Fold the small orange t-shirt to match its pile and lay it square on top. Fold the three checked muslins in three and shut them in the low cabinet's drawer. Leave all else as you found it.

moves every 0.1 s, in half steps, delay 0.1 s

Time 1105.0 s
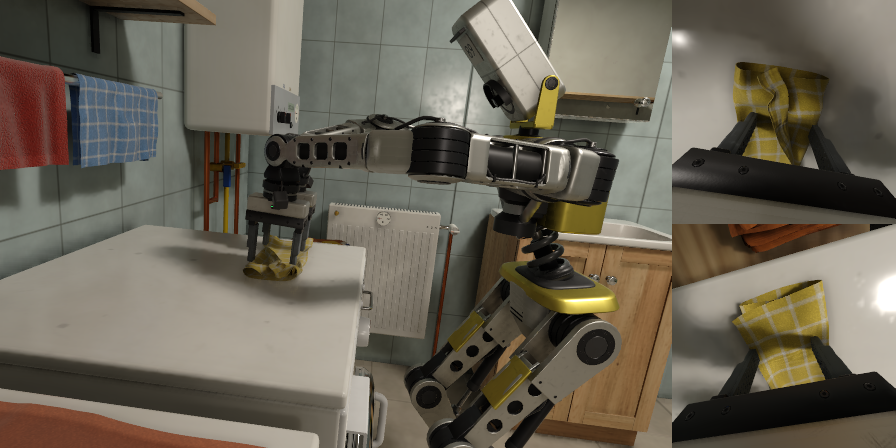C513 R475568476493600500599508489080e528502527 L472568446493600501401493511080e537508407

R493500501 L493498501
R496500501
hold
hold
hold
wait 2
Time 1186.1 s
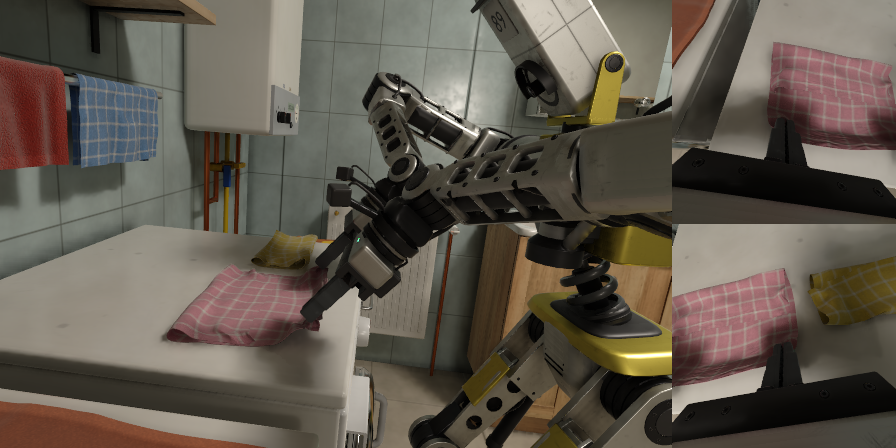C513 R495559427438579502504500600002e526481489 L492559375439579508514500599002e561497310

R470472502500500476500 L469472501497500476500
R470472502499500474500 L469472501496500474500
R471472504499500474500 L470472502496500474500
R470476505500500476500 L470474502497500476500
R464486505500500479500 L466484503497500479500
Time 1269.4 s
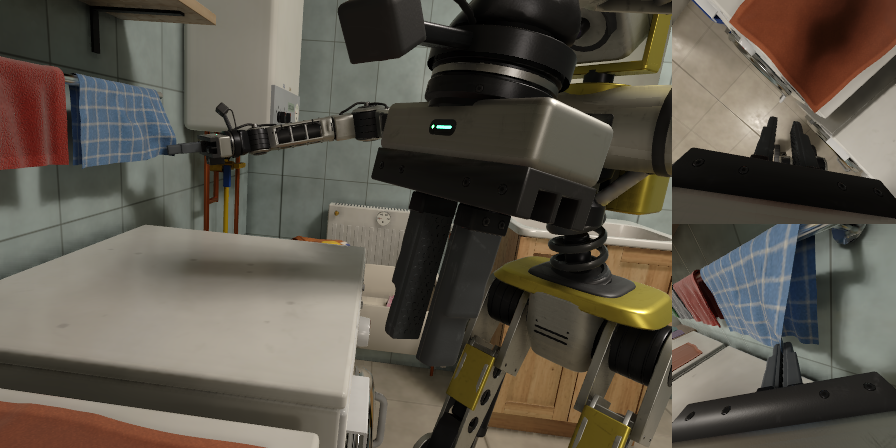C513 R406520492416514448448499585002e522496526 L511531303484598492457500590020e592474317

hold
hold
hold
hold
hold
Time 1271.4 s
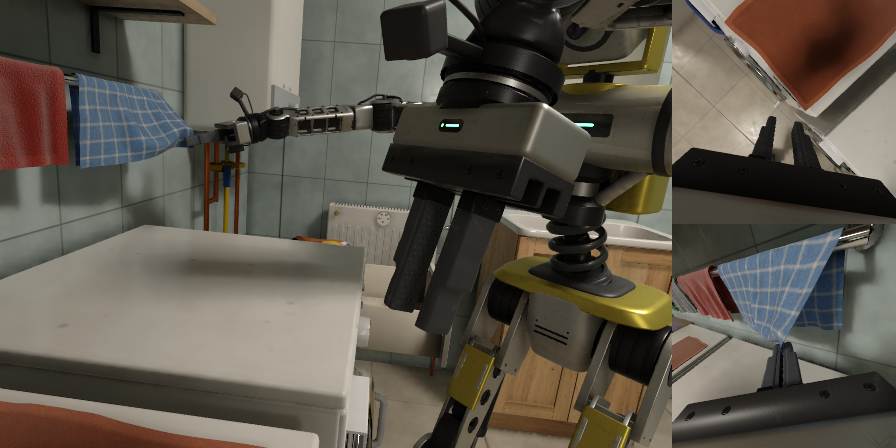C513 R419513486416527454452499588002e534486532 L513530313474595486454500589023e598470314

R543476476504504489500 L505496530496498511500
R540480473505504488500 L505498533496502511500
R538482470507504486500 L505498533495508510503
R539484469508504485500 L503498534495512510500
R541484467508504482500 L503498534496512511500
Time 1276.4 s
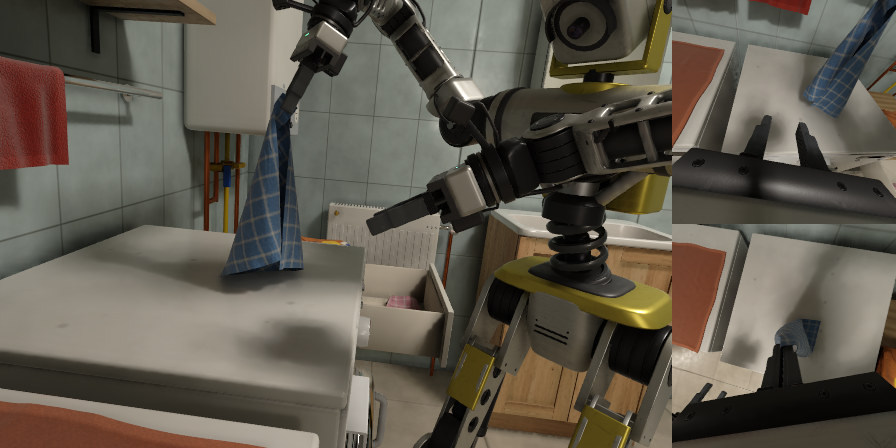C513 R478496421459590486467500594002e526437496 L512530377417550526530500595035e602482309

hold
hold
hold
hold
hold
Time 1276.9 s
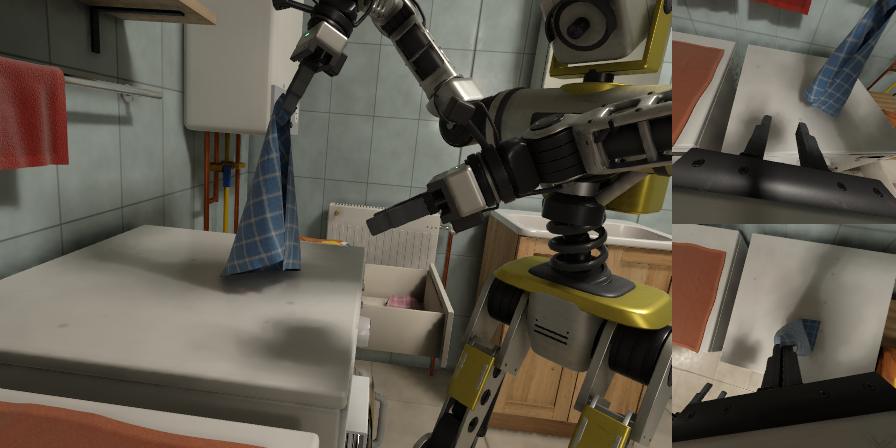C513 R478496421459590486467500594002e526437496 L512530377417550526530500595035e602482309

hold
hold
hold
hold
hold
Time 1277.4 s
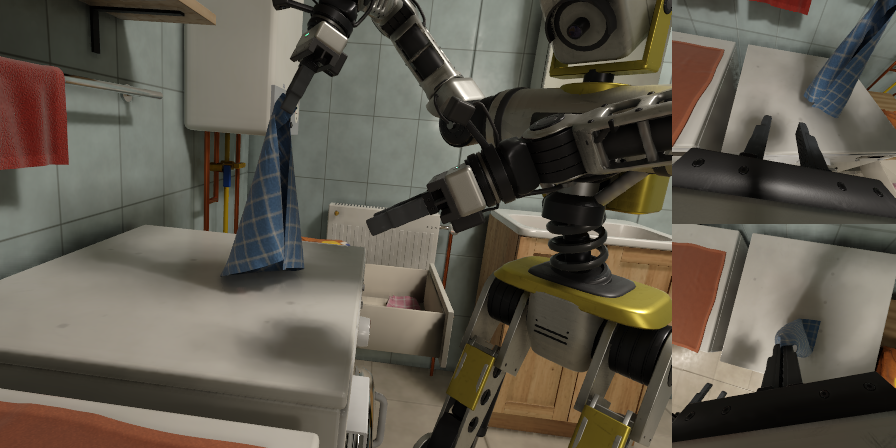C513 R478496421459590486467500594002e526437496 L512530377417550526530500595035e602482309

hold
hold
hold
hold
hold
R478506487500494506500e477518498
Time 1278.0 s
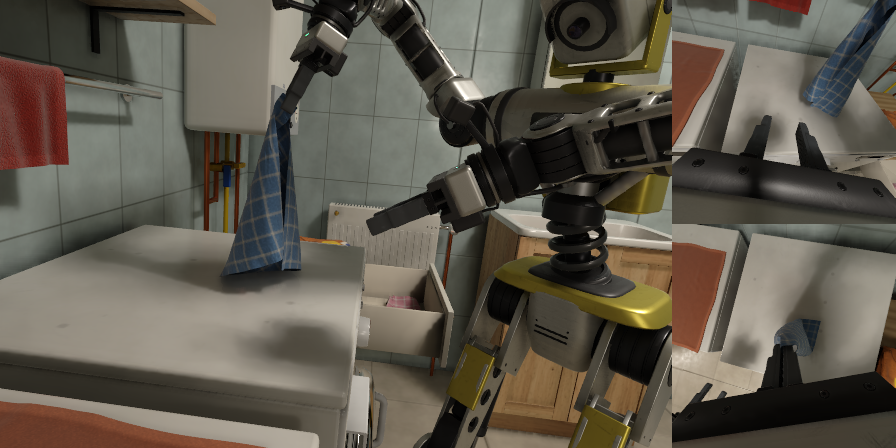C513 R478496421459590486467500594002e526437496 L512530377417550526530500595035e602482309

R456510474496488511500e455534497
R448514471494488511500e454536495
R450512470494488511500e467524489
R451512468495488512500e476516484
R450510470495486512500e480512483
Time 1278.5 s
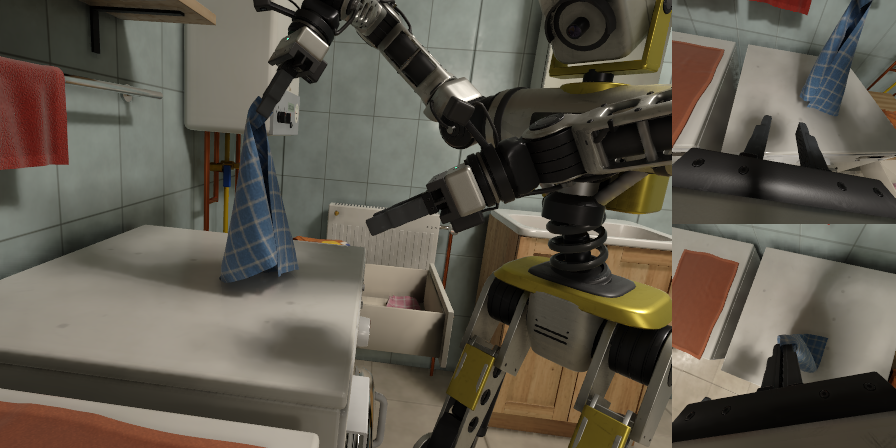C513 R466499413453585477457500590002e516444493 L512530377417550526530500595035e602482309

R450510470495486512500e480512483
R451514471495488512500
R453522470494488511500
R455532470491486511500
R455536473491486511500
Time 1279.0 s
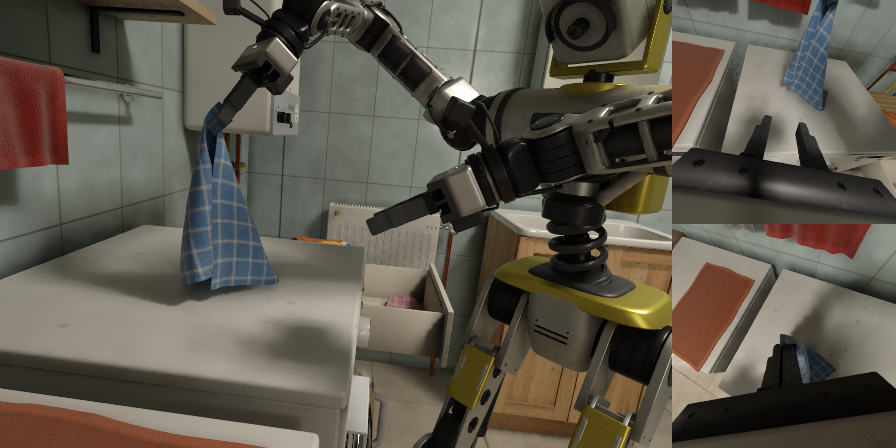C513 R453505405448579467446500584002e510448488 L512530377417550526530500595035e602482309

R455538473494488511500
R457536471494488511500
R457536471492486509500
R455538473492486509500
R456538474492488509500
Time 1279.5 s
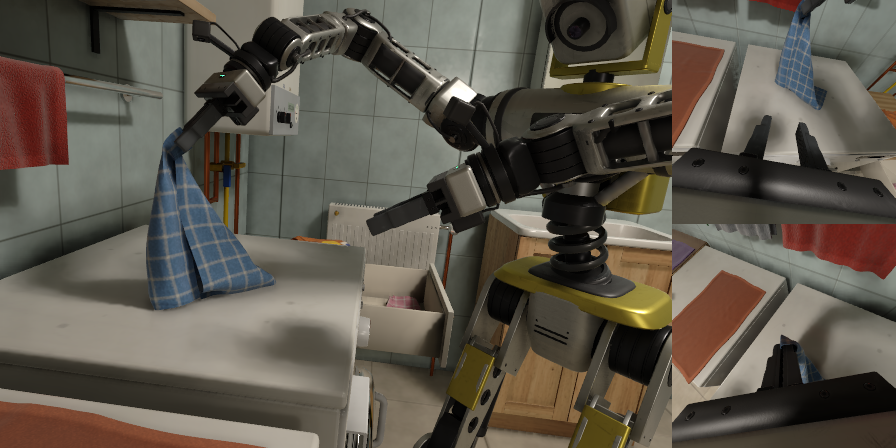C513 R440515398446571455436500577002e504455482 L512530377417550526530500595035e602482309

R462542475492488509500
R468546478492488509500
R470550481491490508500
R471550482491490508500
R471550482492488507500
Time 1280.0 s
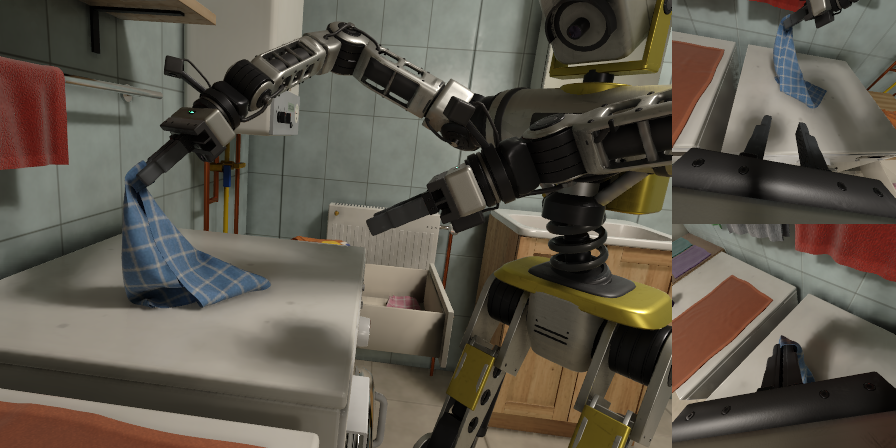C513 R432527392446564446429500571002e498464476 L512530377417550526530500595035e602482309

R470550481492488507500
R470548481492490509500
R474546483494490508500
R484528490495494504500
R492508497
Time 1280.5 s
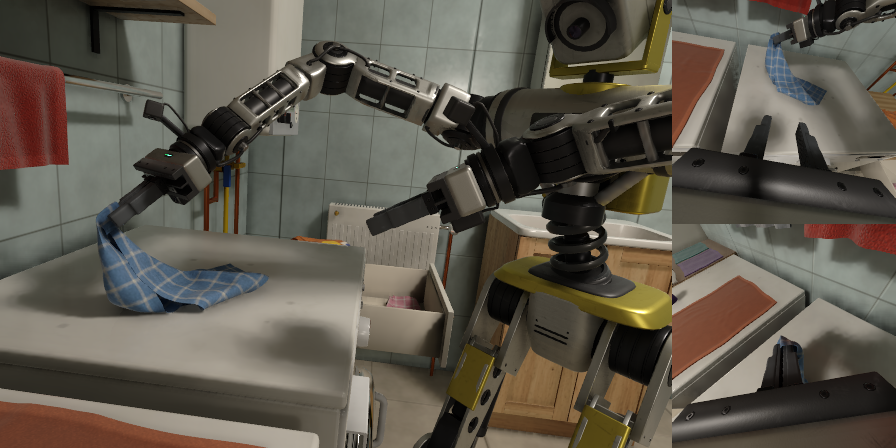C513 R424540387448556436423500563002e494473469 L512530377417550526530500595035e602482309

hold
hold
hold
R495504510499502498500e508470467
R481502527497506503500e513458454
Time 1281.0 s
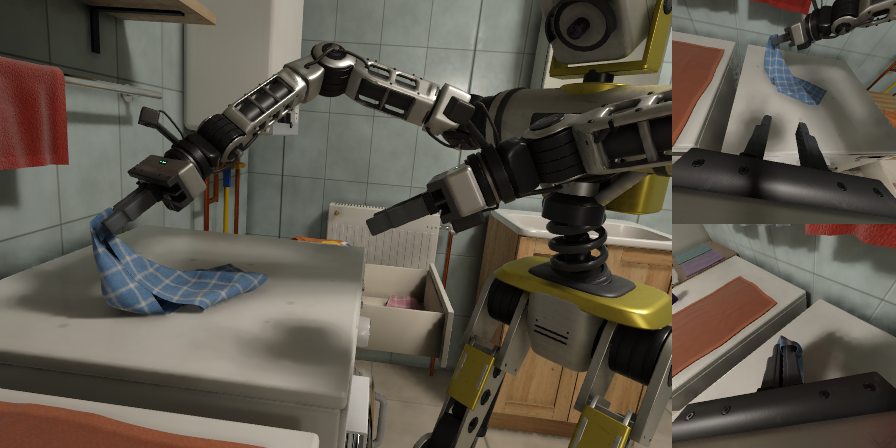C513 R423540389447556436423500564002e495470466 L512530377417550526530500595035e602482309

R469492535495510507500e509476477
R469498540495512504500e501496502
R464500544495514504500e498504510
R466502543495514504500e496508511
R471504536495510504510e496512514 L500500500
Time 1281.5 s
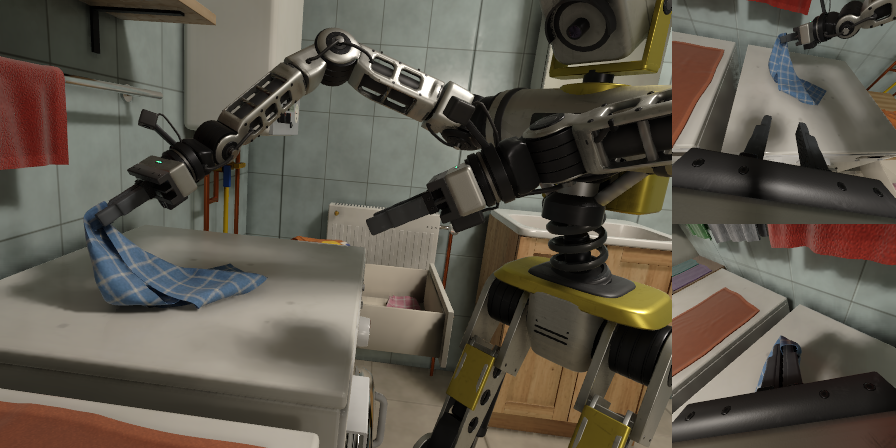C513 R415540399438551440431500572002e496468465 L512530377417550526530500595035e602482309

R481500521498506501509e496510514
R492500509502502499512e498508513
R498500504
R501498507503500497500
R512484516503502495500
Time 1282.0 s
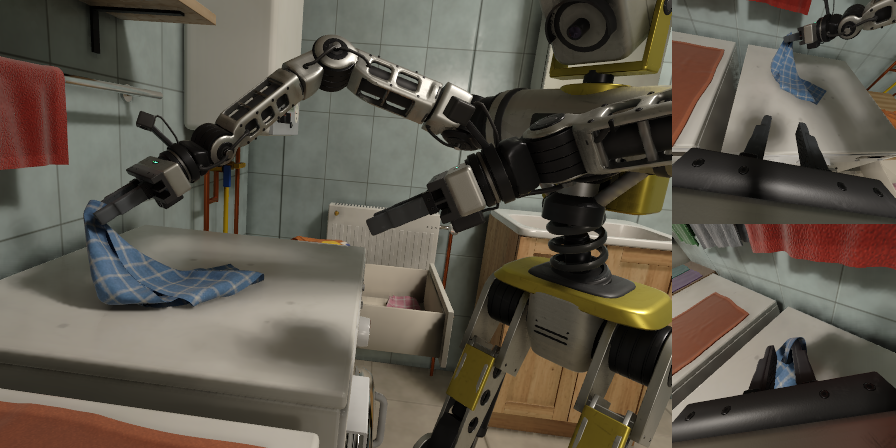C513 R413540402437552442432500574022e495470469 L512530377417550526530500595035e602482309

R521474524506502492503
R527470525508502493500
R527472525508502493500
R525472523506502492500
R521478521505502493500
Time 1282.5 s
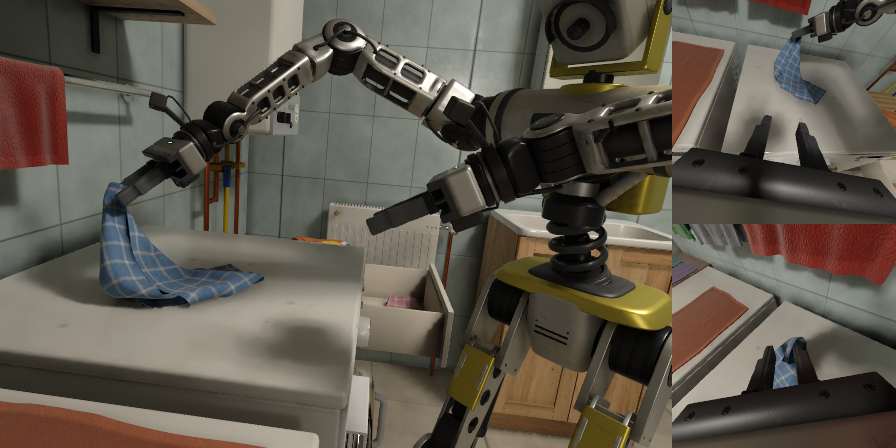C513 R419532409439559447434500575025e500460475 L512530377417550526530500595035e602482309

R510488512
R503496500502500499503
R499502498502500499503
hold
R500500500
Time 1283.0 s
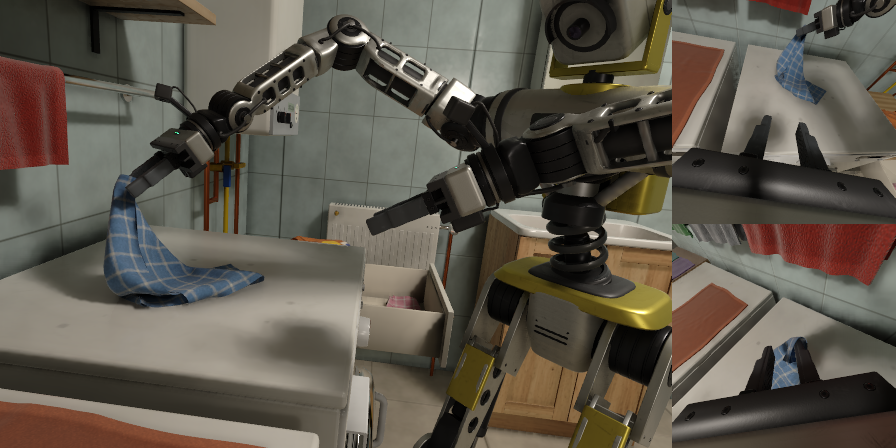C513 R420531410440561448434500575028e501458477 L512530377417550526530500595035e602482309

hold
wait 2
R498498501498502501490
R494498502498502501482
R494498502498500501500
R494498505498500501495
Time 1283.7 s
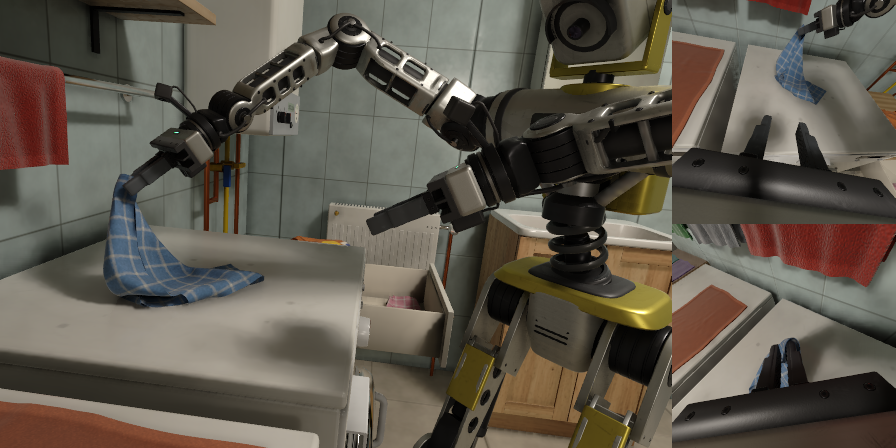C513 R420531411439560448435500576002e501458477 L512530377417550526530500595035e602482309

R495498504498500501495
R493494501497500503500
R486486491494500505500
R479476481492500509500
R475472474491498511500
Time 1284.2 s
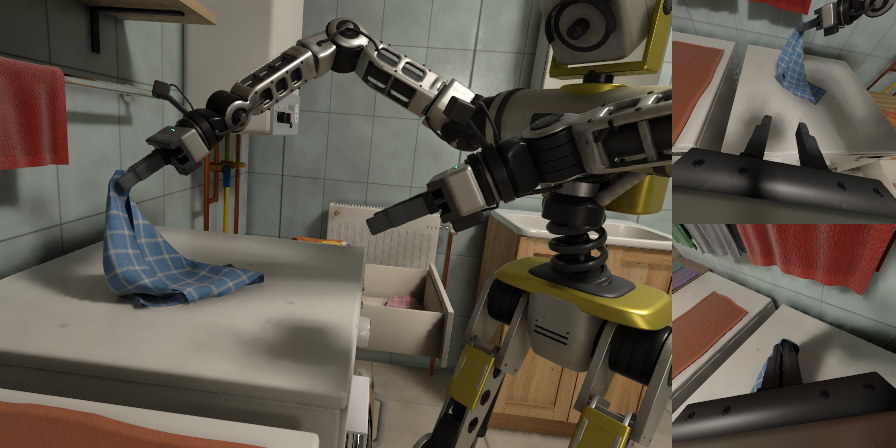C513 R416527409437555445435500576002e500459476 L512530378417550526530500595035e602482309

R475470474491498511500
R475470477491498511500
R476468476491498511500
R476472476491498511500
R478472477491498511500
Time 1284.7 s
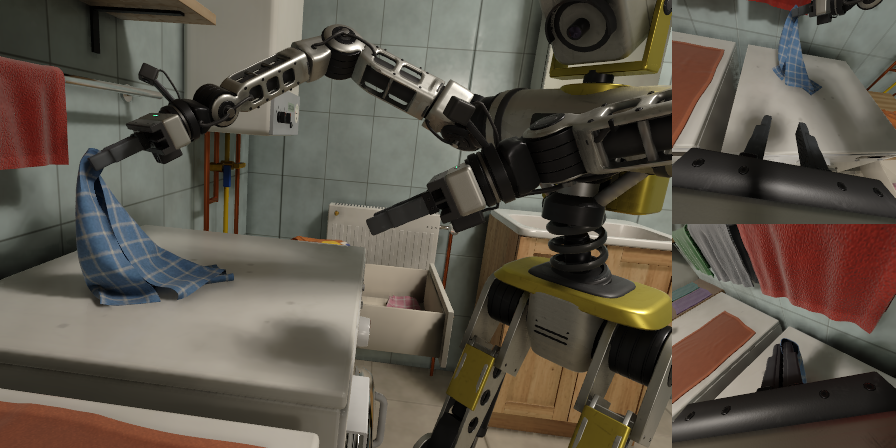C513 R409519401433543439433500574002e498464475 L512530377417550526530500595035e602482309

R487482488
R496494495
hold
R500500500
hold
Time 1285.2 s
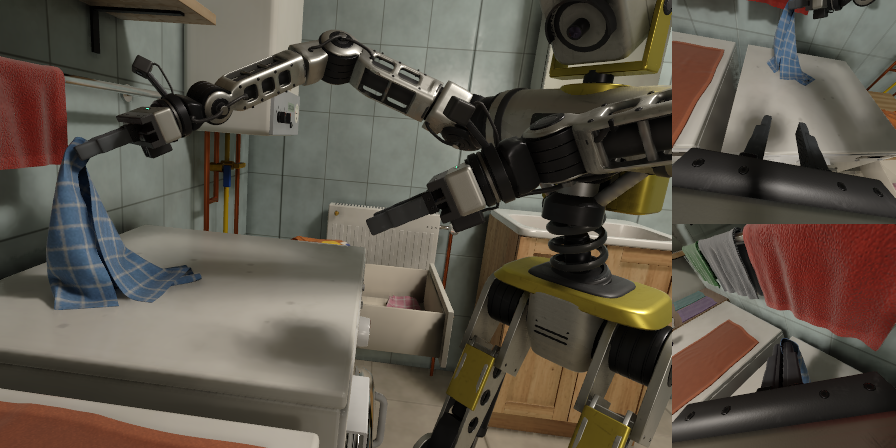C513 R408517400432541438433500574002e497466475 L512530377417550526530500595035e602482309

hold
hold
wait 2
R500508503492508491500
R498518507481516482500
R497520508479520479500
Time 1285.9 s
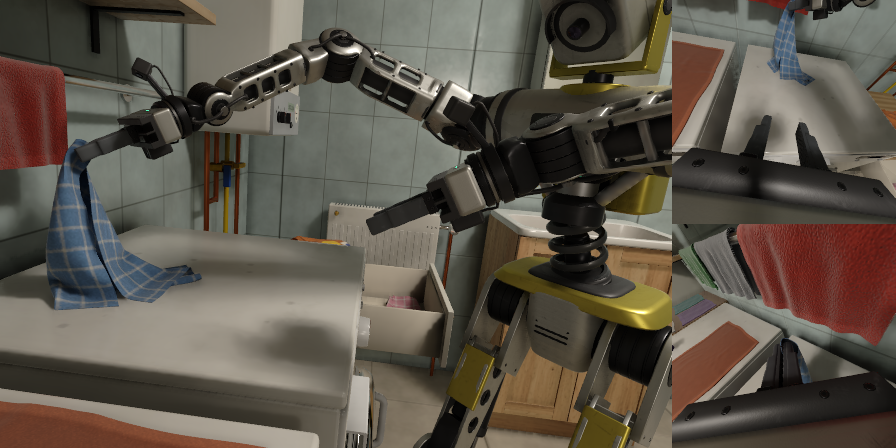C513 R408519401432541440437510577002e497464473 L512530377417550526530500595035e602482309

R498522510480522477500
R497520508480520477500
R498520507480520477500
R496522511480520477500
R499520508480520477500
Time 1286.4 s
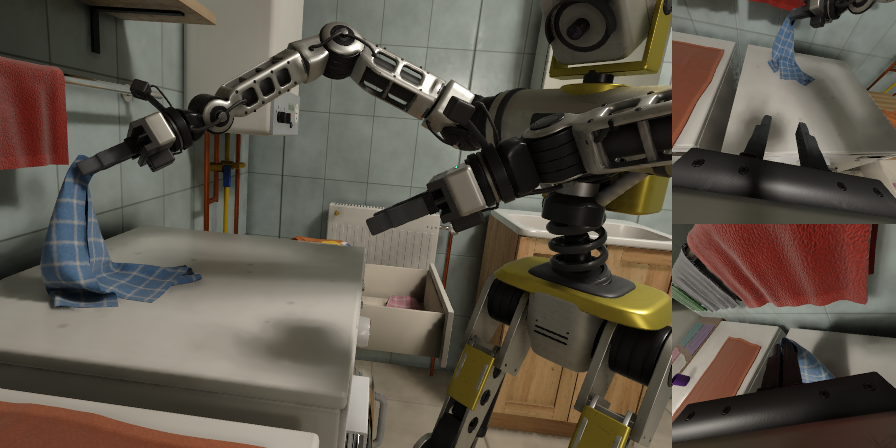C513 R407525404430546445460539583002e497464469 L512530377417550526530500595035e602482309

R499522508480520477500
R499522508482520479500
R498522510482520479500
R498522510479520479500
R498520510479520479500
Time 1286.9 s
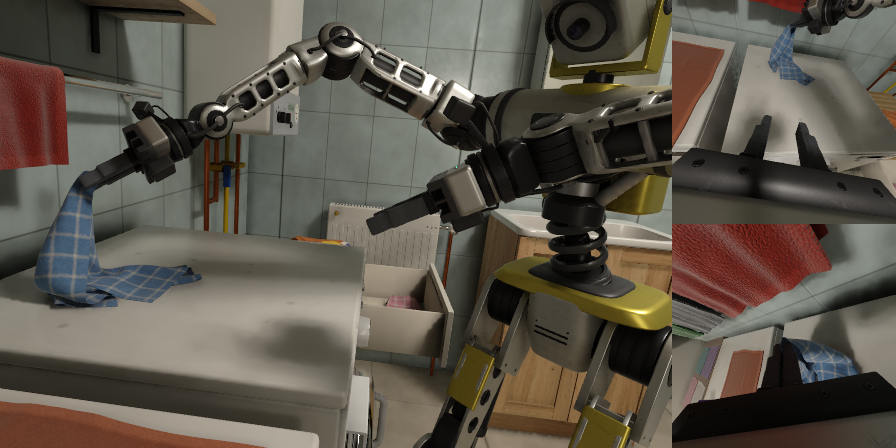C513 R407531406430550450486560579002e497465468 L512530377417550526530500595035e602482309

R498520510480520477500
R499520508480520477500
R499522508480520477500
R499522508480520477500
R499520508480518480508
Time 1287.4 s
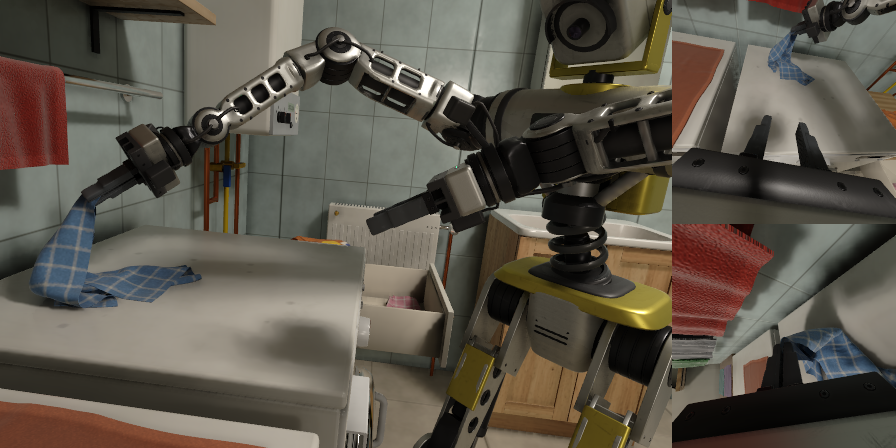C513 R407536408431555453512573568002e496467467 L512530377417550526530500595035e602482309

R500512506483516483500
R498504501484514488514
R500498497485512489500
R500500500485512489509
R500500500486512491500
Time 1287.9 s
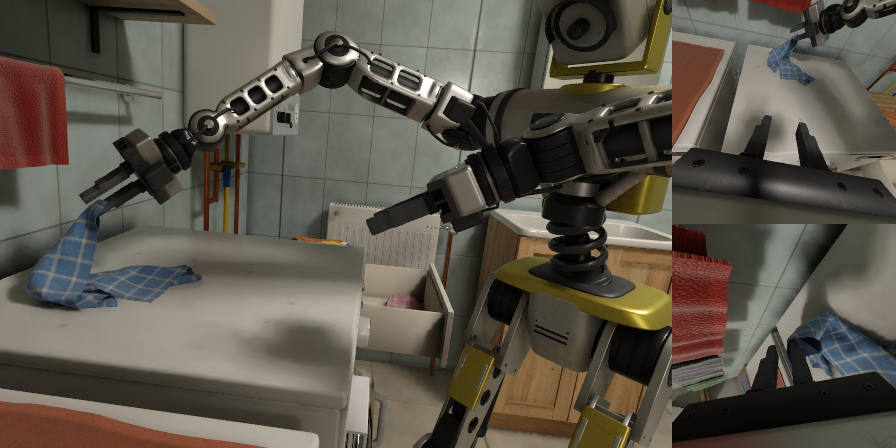C513 R406538409432557453530579553027e496468468 L512530377417550526530500595035e602482309

R500500500486512491500
R500498500492508494500
hold
hold
hold
R502500499489508494500
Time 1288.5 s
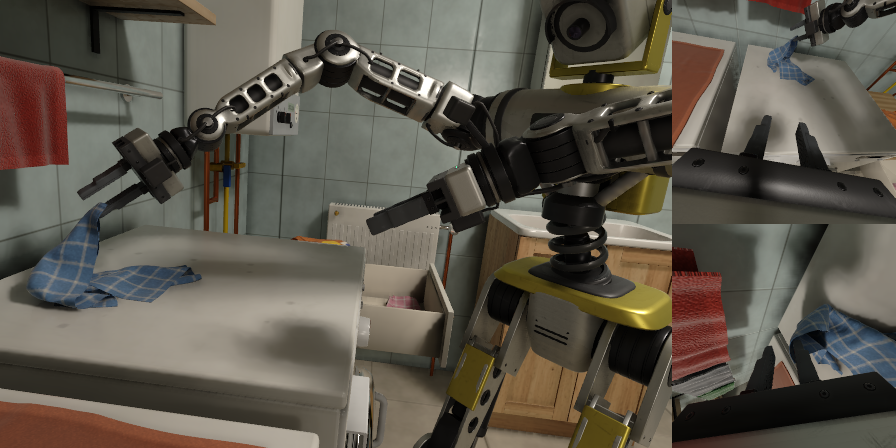C513 R406538409432557454537581546027e496468467 L512530377417550526530500595035e602482309

R503500497480516486500
R502500499477520483500
R502498499477520483500
R502498499477520483500
R503500497477520483503
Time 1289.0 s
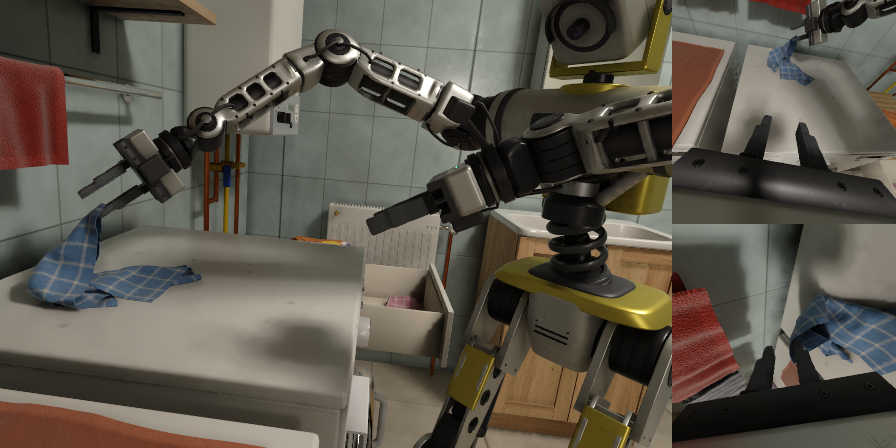C513 R407537409433557454555581521027e496467467 L512530377417550526530500595035e602482309

R503500497476520484500
R502500499476520484500
R502498499477520483500
R502498499478518484500
R502498499486510491500
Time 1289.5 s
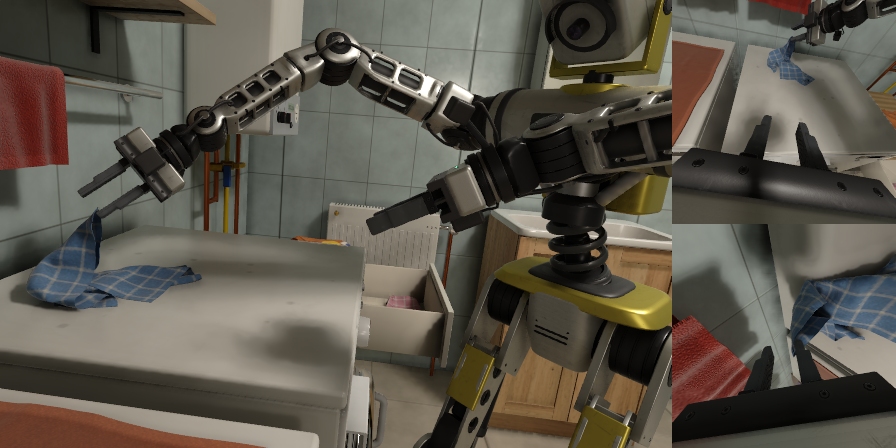C513 R407537408433558454567574495030e496467466 L512530377417550526530500595035e602482309

hold
R500500500
hold
hold
hold
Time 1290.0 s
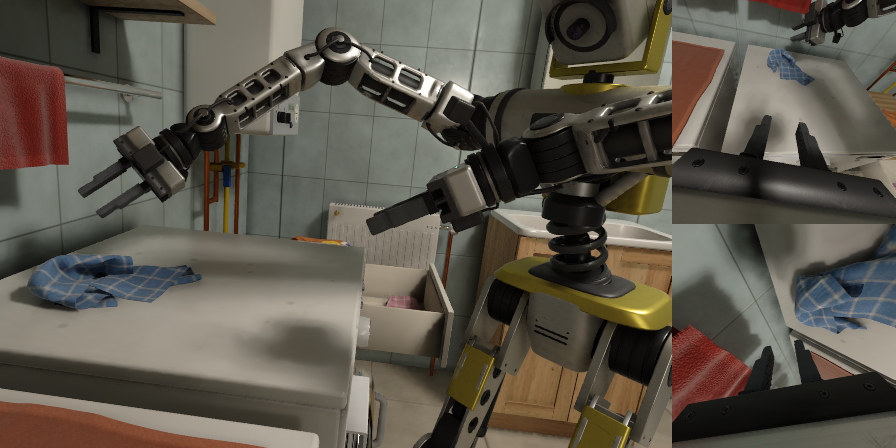C513 R408537408433557453569572490030e496467467 L512530377417550526530500595035e602482309

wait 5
Re498504507
Re498508513
Re500500500
R500500500495506497500e497518530
R502498499485514489500e493522535
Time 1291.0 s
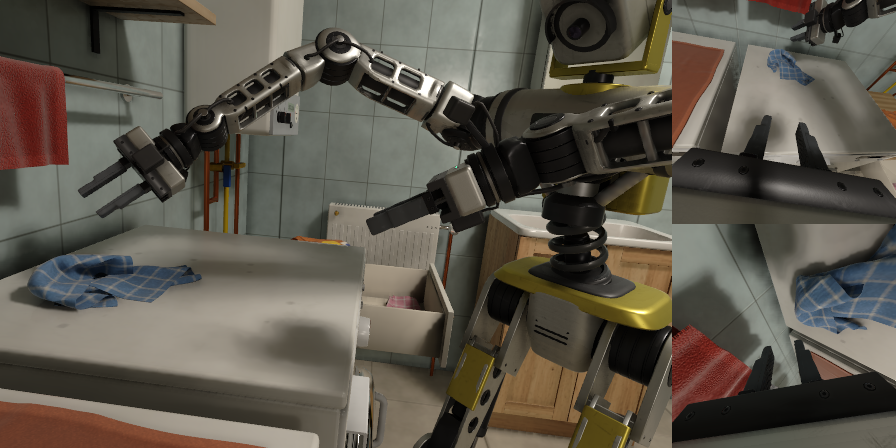C513 R407536408432557453568572489030e496467467 L512530377417550526530500595035e602482309

R510496502479520481500
R522490507478524474500
R532482509477524470500
R536474508479520473500e510488545
R529474506484516482500
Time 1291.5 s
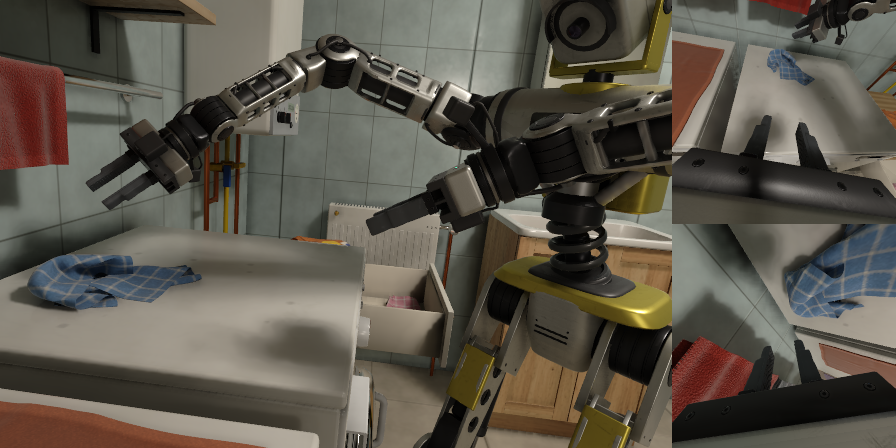C513 R413532410434561455575555464030e497467477 L512530377417550526530500595035e602482309

R523476509485514486500
R517484507488510489500
R507492502495506494500
R502500499
hold
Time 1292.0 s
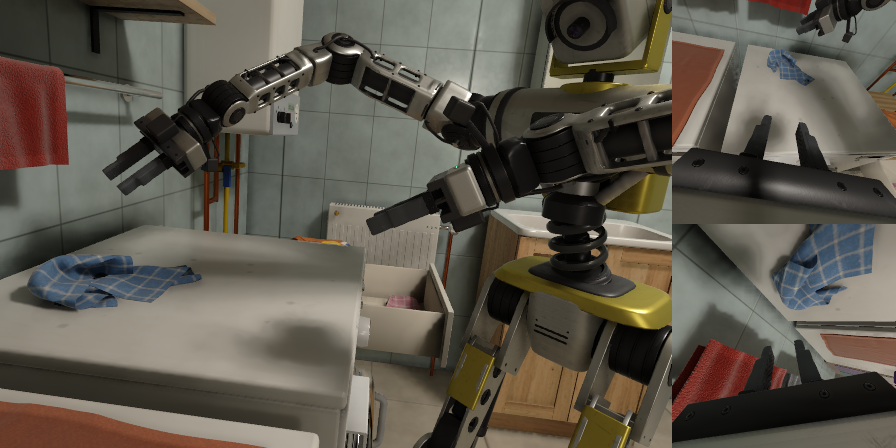C513 R416529411435562455576547455030e498465481 L512530377417550526530500595035e602482309

hold
R500500503
R497496505501498502500
R495492512502498506500
R490486522504498507500
